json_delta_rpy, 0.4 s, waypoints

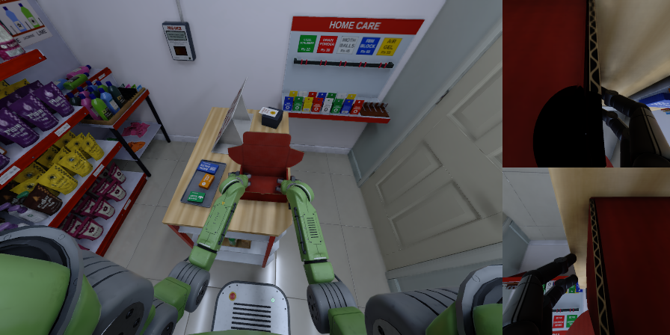R 594 -134 889, 68 3 -74, -3 100 2, 37, tips 19 -22 147, 18 32 147, -18 22 146, -18 -22 146. L 611 99 894, 71 -1 -70, 1 100 0, 27, tips 18 21 146, 18 -22 146, -18 -21 146, -18 21 146. Base. Head 5 52. Camera 106 5 1622, 62 5 -78, 8 -100 0

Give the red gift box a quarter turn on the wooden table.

{"right": {"position": {"x": -0.1, "y": 0.5, "z": -3.8}, "rotation": {"roll": -0.3, "pitch": 0.2, "yaw": -0.1}, "grip": 0.34, "thumb": {"thumb_x": 0.0, "thumb_y": 0.7, "thumb_z": -0.1}, "index": {"index_x": 0.0, "index_y": 5.0, "index_z": 0.8}, "middle": {"middle_x": 0.0, "middle_y": 0.7, "middle_z": 0.2}, "ring": {"ring_x": 0.0, "ring_y": 0.5, "ring_z": 0.1}}, "left": {"position": {"x": 1.0, "y": -0.3, "z": 0.3}, "rotation": {"roll": 0.0, "pitch": -0.2, "yaw": 0.0}, "grip": 0.22, "thumb": {"thumb_x": 0.0, "thumb_y": 0.2, "thumb_z": 0.1}, "index": {"index_x": 0.0, "index_y": -0.4, "index_z": -0.2}, "middle": {"middle_x": 0.0, "middle_y": 0.2, "middle_z": 0.0}, "ring": {"ring_x": 0.0, "ring_y": -0.2, "ring_z": 0.1}}, "base": {"forward": 0.0, "left": -0.1, "turn_left": 0.0}}
